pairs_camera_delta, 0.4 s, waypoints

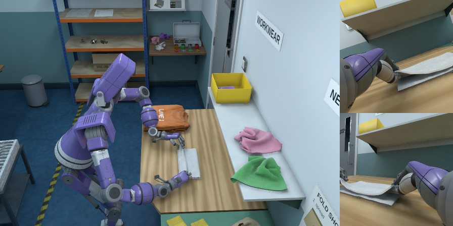R 102 373 1816, 43 4 90, 76 -56 -33, 0, tips 15 40 125, 22 52 126, 4 49 125, -12 48 121. L 84 231 2025, 62 77 14, -76 56 33, 0, tips 14 -39 124, 21 -52 126, 5 -49 125, -12 -48 122. Base. Camera 2141, 1 -83 -56

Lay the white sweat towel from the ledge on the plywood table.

R: position x=+1 y=-2 z=-1 rotation rx=+0.0 ry=-0.4 rz=-0.2 grip=+33 thumb thumb_x=+0 thumb_y=-20 thumb_z=-1 index index_x=-1 index_y=+21 index_z=-1 middle middle_x=+0 middle_y=+22 middle_z=+0 ring ring_x=+0 ring_y=+20 ring_z=+0 | L: position x=+0 y=-3 z=-2 grip=+34 thumb thumb_x=+1 thumb_y=+17 thumb_z=+0 index index_x=+0 index_y=-21 index_z=-2 middle middle_x=-1 middle_y=-22 middle_z=+0 ring ring_x=-1 ring_y=-23 ring_z=+0 | base forward=-1 left=+0 turn_left=+0.0
